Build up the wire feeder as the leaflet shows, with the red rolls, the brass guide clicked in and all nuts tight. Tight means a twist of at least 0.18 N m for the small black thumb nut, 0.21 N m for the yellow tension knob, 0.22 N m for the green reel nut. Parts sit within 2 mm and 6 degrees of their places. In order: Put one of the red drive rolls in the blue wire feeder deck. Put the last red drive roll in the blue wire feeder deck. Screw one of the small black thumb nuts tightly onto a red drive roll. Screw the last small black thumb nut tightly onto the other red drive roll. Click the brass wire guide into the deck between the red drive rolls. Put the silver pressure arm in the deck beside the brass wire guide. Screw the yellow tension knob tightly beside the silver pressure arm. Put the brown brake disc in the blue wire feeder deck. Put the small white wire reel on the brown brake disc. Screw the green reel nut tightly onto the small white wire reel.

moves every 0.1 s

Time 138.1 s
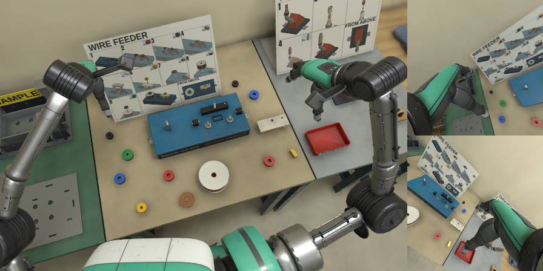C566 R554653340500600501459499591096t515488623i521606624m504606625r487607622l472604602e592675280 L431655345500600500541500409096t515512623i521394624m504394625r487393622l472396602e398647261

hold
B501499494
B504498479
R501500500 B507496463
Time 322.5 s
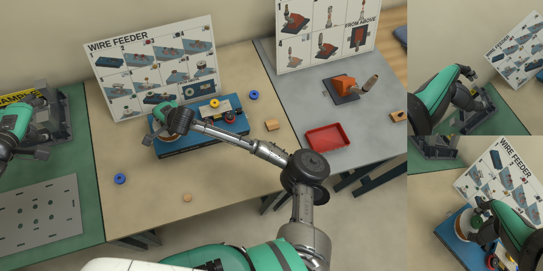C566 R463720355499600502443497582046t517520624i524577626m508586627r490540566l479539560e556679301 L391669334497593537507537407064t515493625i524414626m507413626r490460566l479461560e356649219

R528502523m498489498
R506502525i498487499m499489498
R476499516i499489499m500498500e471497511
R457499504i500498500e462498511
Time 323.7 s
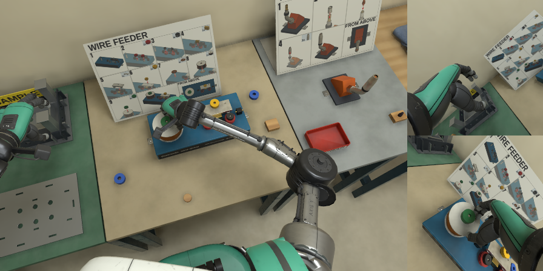C566 R470721362499600501443498582044t515518625i524579625m506575625r490540566l479539560e559678300 L392669334497593537507537407064t515493625i524414626m507413626r490460566l479461560e356649219

R476499516i498489500m500498500
R457499504i499495500
R458500488i500500499
R471499476t507508500i501502500m500501500
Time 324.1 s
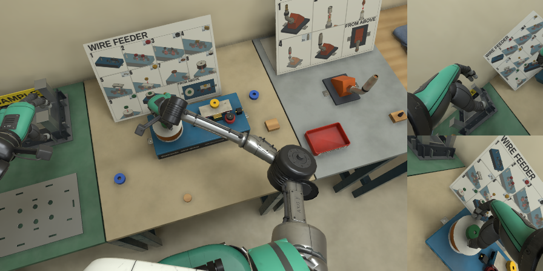C566 R457720361499600501443499582051t511508624i523573625m506575625r490540566l479539560e547678303 L392668334497593537506537407064t515493625i524414626m507413626r490460566l479461560e356649219

R498499475t510517500i501503500
R527500482t503507500e532499492
R543500497t500501500e539495491
R543500511e532494492
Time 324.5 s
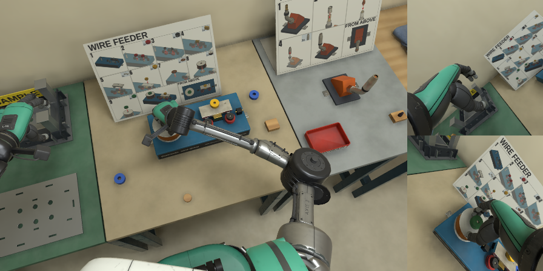C566 R465720356498600502443497582050t516520624i526583626m508587627r490540566l479539560e556678301 L391669334497593537507537407064t515493625i524414626m507413626r490460566l479461560e356649219

R528502523m498489498e512496498
R506502525t499499500i497487500m499488498
R477500516i498488499m500497500
R458499504i499497500m500501500
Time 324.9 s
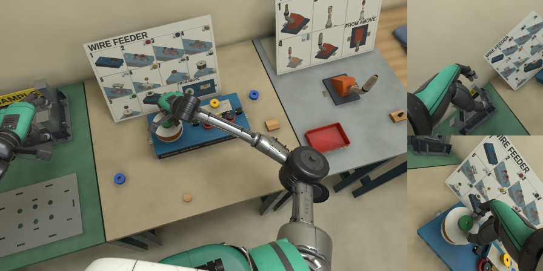C566 R467720364499600501444498583041t515517624i524574625m506573625r490540566l479539560e554678302 L393668334497593537506537407064t515493625i524414626m507413626r490460566l479461560e356649219

R458500488i500501500
R471499476t507508500
R498499477t511517500
R525500485t504507500
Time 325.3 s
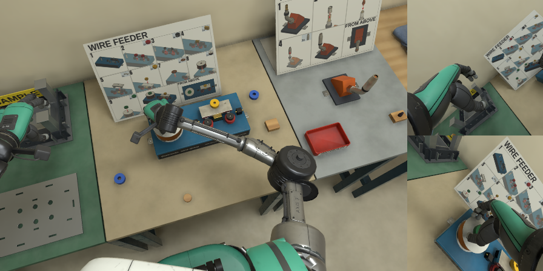C566 R456720357500600501443499582042t515518624i524575625m506575625r490540566l479539560e548679303 L391669334497593537507537407064t515493625i524414626m507413626r490460566l479461560e356649219

R528500501t500501500
R516500513e509494499
R506500513m500495500
R499499506t499499500
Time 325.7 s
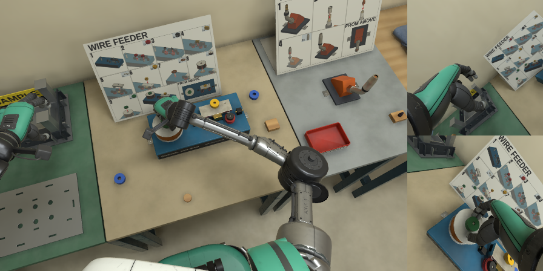C566 R463720360499600501444498583041t515519624i524575625m506576625r490540566l479539560e554678302 L392668334497593537506537407064t515493625i524414626m507413626r490460566l479461560e356649219

hold
hold
hold
R499499488
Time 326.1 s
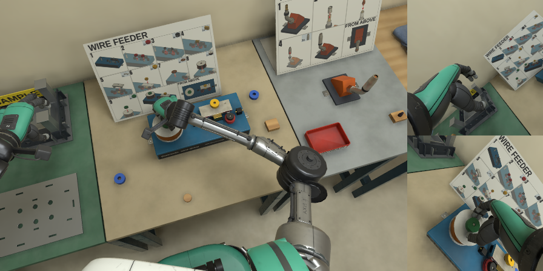C566 R463720360499600501444498583042t515519624i524575625m506575626r490540566l479539560e553678302 L392668334497593537506537407064t515493625i524414626m507413626r490460566l479461560e356649219

R500499480m500501500
R516500491
R530501507m500493498
R526501521m500487497
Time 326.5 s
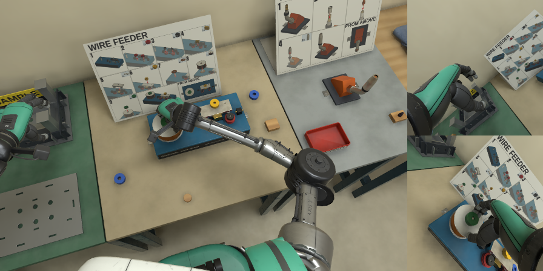C566 R469720359499600502443498582049t515519624i526586626m506578626r490540566l479539560e559678300 L391669334497593537507537407064t515493625i524414626m507413626r490460566l479461560e356649219

R506501524i497487499m500488497
R477500516i498488499m500498500
R457499505i499497500m500502501
R458499488i500501500e471500507
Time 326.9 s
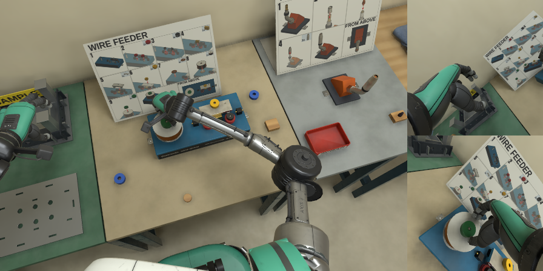C566 R460720364500600501444499583052t505507623i523573625m506574625r490540566l479539560e550678303 L393668334497593537506537407064t515493625i524414626m507413626r490460566l479461560e356649219

R471499476t507507500
R497499475t512517501
R526501481t504508500
R542500497t500502500
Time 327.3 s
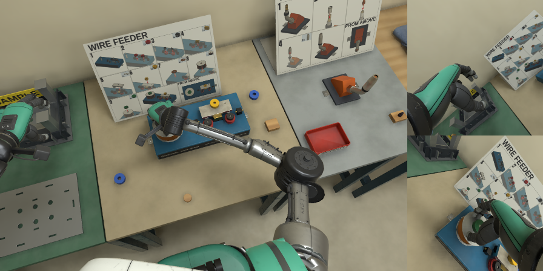C566 R461720355499600502443498582043t517520624i523575625m508581626r490540566l479539560e552679302 L391669334497593537507537407064t515493625i524414626m507413626r490460566l479461560e356649219

R543500511t499499500
R528501523t499498500m498489498
R507502525i497487500m498488498
R476499516i499489500m499498500e471497511
